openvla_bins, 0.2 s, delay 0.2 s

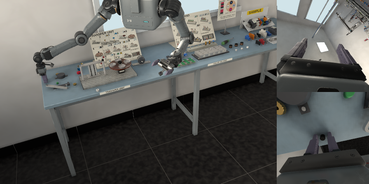R -759 -95 2165, 9 83 54, 26 51 -82, 30. L 137 -148 1655, -48 26 -83, 77 58 -27, 94. Base. Camera 1871, -9 -83 -55

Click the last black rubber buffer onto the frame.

128 128 128 128 128 128 0 128 128 128 128 128 128 255 128 128 128
